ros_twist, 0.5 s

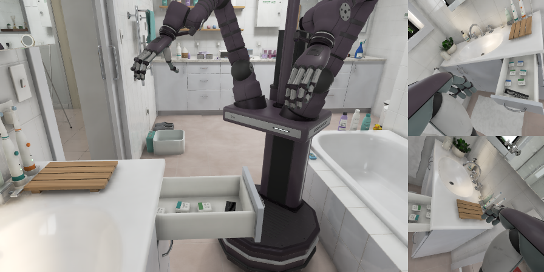R 587 -200 391, 2 -5 -100, 99 11 1, 114, tips 15 -48 120, 21 134 124, 4 134 123, -13 134 119, -31 134 100. L 470 289 373, 0 0 -100, -100 0 0, 114, tips 15 24 137, 21 -109 141, 4 -109 141, -13 -110 136, -28 -111 118. Camera 1197 576 564, -68 -62 -39, -67 74 0

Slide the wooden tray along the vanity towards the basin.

right_twist: {linear: {x: 0.192, y: 0.056, z: -0.106}, angular: {x: -0.18, y: -0.09, z: 0.45}}
right_gripper: {position: 0.114}
right_thumb: {thumb_x: 0.000, thumb_y: 0.000, thumb_z: 0.000}
right_index: {index_x: 0.000, index_y: 0.000, index_z: 0.000}
right_middle: {middle_x: 0.000, middle_y: 0.000, middle_z: 0.000}
right_ring: {ring_x: 0.000, ring_y: 0.000, ring_z: 0.000}
right_little: {little_x: 0.000, little_y: 0.000, little_z: 0.000}
left_twist: {linear: {x: 0.001, y: 0.000, z: 0.000}, angular: {x: 0.00, y: 0.00, z: 0.00}}
left_gripper: {position: 0.114}
left_thumb: {thumb_x: 0.000, thumb_y: 0.000, thumb_z: 0.000}
left_index: {index_x: 0.000, index_y: 0.000, index_z: 0.000}
left_middle: {middle_x: 0.000, middle_y: 0.000, middle_z: 0.000}
left_ring: {ring_x: 0.000, ring_y: 0.000, ring_z: 0.000}
left_little: {little_x: 0.000, little_y: 0.000, little_z: 0.000}
